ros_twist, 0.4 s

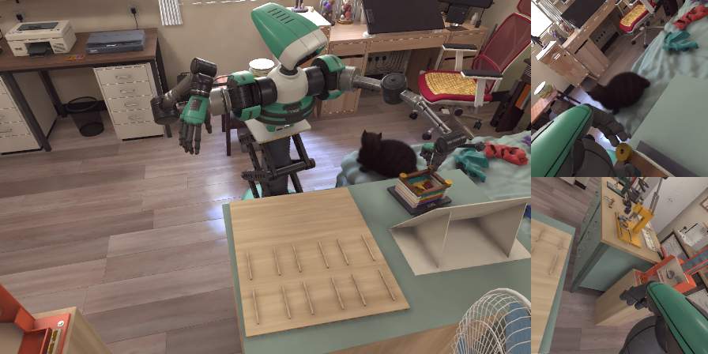R 327 -449 309, 0 0 -100, 76 -65 0, 96, tips 15 -12 123, 21 106 124, 4 106 125, -13 107 122, -28 104 102. L 584 375 101, 1 1 -100, 81 -58 0, 30, tips 14 -24 125, 24 -69 125, 7 -69 125, -10 -41 66, -21 -39 59. Base. Camera 1212 -638 925, -68 32 -66, 42 91 0

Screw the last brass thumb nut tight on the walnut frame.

right_twist: {linear: {x: 0.000, y: 0.000, z: 0.000}, angular: {x: 0.00, y: 0.00, z: 0.00}}
right_gripper: {position: 0.096}
right_thumb: {thumb_x: 0.000, thumb_y: 0.000, thumb_z: 0.000}
right_index: {index_x: 0.000, index_y: 0.000, index_z: 0.000}
right_middle: {middle_x: 0.000, middle_y: 0.000, middle_z: 0.000}
right_ring: {ring_x: 0.000, ring_y: 0.000, ring_z: 0.000}
right_little: {little_x: 0.000, little_y: 0.000, little_z: 0.000}
left_twist: {linear: {x: 0.000, y: 0.000, z: 0.000}, angular: {x: 0.00, y: 0.00, z: 0.01}}
left_gripper: {position: 0.021}
left_thumb: {thumb_x: 0.002, thumb_y: -0.016, thumb_z: 0.001}
left_index: {index_x: -0.001, index_y: 0.014, index_z: 0.001}
left_middle: {middle_x: 0.000, middle_y: 0.013, middle_z: 0.000}
left_ring: {ring_x: 0.000, ring_y: 0.000, ring_z: 0.000}
left_little: {little_x: 0.000, little_y: 0.000, little_z: 0.000}
cmd_vel: {linear: {x: 0.000, y: 0.000}, angular: {z: 0.000}}
